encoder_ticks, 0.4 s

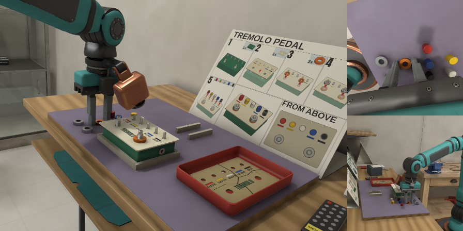R joints -30 2 106 0 72 111, 584 299 30, 0 0 -100, 99 15 0, 28. Camera 354 -377 312, 52 78 -34, 85 -52 11
1709,2069,3256,2047,2866,3314,28

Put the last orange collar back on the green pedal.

1710,2066,3248,2047,2877,3309,0
